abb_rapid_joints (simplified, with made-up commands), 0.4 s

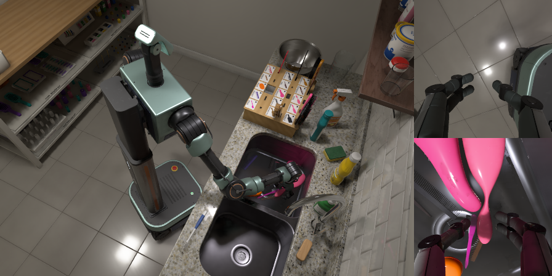R joints 9 43 73 42 -85 78, 443 -545 735, 1 -2 -100, 2 -100 2, 44, tips 0 -31 145, 12 30 146, -12 31 146. L joints -13 8 34 0 -16 90, 131 352 386, 8 13 -99, -2 -99 -14, 32, tips 0 25 145, 12 -24 147, -12 -23 146. Torso joints 687. Base. Camera -289 -797 2193, 34 43 -84, 82 -57 4
T_ROB_R: MoveAbsJ [8.8,43.4,73.3,42.1,-85.5,77.5], v10, fine, tool0;
T_ROB_R: g_MoveTo 43.8;
T_ROB_R: Set_thumb [0.0,-30.6,144.6];
T_ROB_R: Set_index [11.5,29.8,145.9];
T_ROB_R: Set_middle [-11.5,30.8,146.1];
T_ROB_L: MoveAbsJ [-12.8,8.0,33.5,0.3,-16.5,90.1], v10, fine, tool0;
T_ROB_L: g_MoveTo 32.2;
T_ROB_L: Set_thumb [0.0,25.4,145.3];
T_ROB_L: Set_index [11.5,-24.4,146.7];
T_ROB_L: Set_middle [-11.5,-23.3,146.4];
Set_torso [687.2];
Set_base [0.0,0.0,0.0];

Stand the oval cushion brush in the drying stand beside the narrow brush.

T_ROB_R: MoveAbsJ [6.5,44.8,74.8,43.8,-84.7,78.3], v30, fine, tool0;
T_ROB_R: g_MoveTo 49.8;
T_ROB_R: Set_thumb [0.0,-34.1,145.3];
T_ROB_R: Set_index [11.5,32.9,146.6];
T_ROB_R: Set_middle [-11.5,33.1,147.1];
T_ROB_L: MoveAbsJ [-12.8,8.0,33.5,0.4,-16.5,89.9], v10, fine, tool0;
T_ROB_L: g_MoveTo 32.4;
T_ROB_L: Set_thumb [0.0,25.5,145.3];
T_ROB_L: Set_index [11.5,-23.9,146.7];
T_ROB_L: Set_middle [-11.5,-24.0,146.1];
Set_base [0.0,0.2,0.0];
